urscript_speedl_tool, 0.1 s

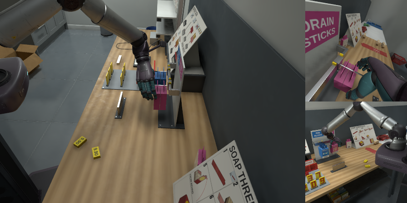R 27 532 729, 31 95 0, -2 0 -100, 81, tips 15 -2 125, 21 95 125, 4 95 125, -12 95 122, -27 94 107. Camera 702, 2 63 77, 100 -4 0

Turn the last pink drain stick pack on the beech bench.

speedl(in_tool([-0.192, 0.018, -0.063, -0.02, -0.16, -0.29]), a=5)
rq_move(96)
set_thumb([0.000, 0.000, 0.000])
set_index([0.000, -0.017, 0.001])
set_middle([0.000, -0.015, 0.000])
set_ring([0.000, -0.010, 0.000])
set_little([0.001, -0.012, 0.005])
